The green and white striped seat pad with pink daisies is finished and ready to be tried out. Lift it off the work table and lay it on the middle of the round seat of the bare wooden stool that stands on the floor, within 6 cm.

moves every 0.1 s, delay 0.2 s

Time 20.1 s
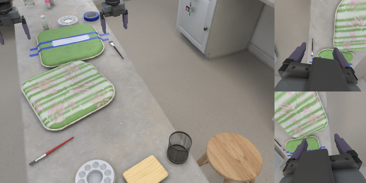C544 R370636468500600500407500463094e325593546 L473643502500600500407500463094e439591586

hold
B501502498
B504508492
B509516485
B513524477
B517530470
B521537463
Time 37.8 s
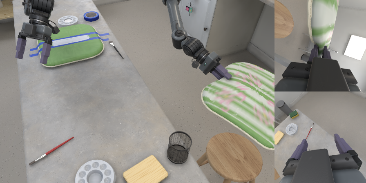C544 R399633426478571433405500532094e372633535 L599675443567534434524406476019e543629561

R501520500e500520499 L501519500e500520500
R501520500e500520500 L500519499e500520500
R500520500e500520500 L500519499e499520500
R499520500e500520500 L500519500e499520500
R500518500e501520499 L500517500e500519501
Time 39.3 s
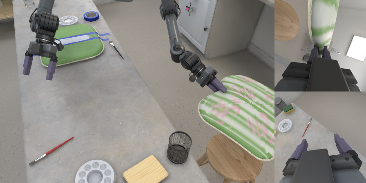C544 R400651426478571433405500531094e373653534 L599694443567534434524406476019e544648561

L510546489500500499500
L508547491
L506548495e502512473
L504548497
L503548498
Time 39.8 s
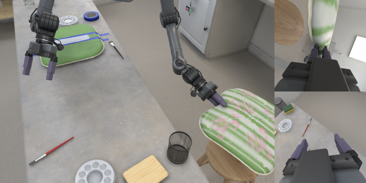C544 R399651426478571433405500532094e373653534 L603718438567534434524406476019e544655547

L501548498500500500500
L499547500503500503500
L498544502506500506500
L498540503508500508500
L498537504510500510500
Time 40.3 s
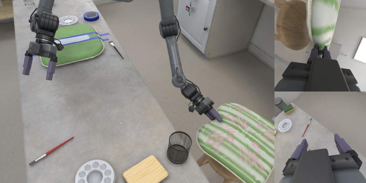C544 R399651426478571433405500532094e373653534 L604745438565540435528408471020e542661531

L497535504510500511500
L496533504510500510500e509500485
L495532504509500510500
R500500500 L495532505509500510500
L495531505510500510500
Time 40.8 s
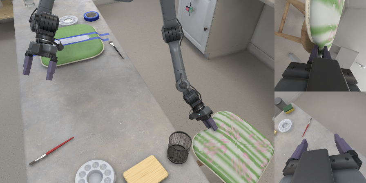C544 R400651426478571433405500531094e373653534 L602764440555563445545423455020e545661521

L494529505509500509500
L497517503505500505500
L499505501
hold
L500500501500500500500
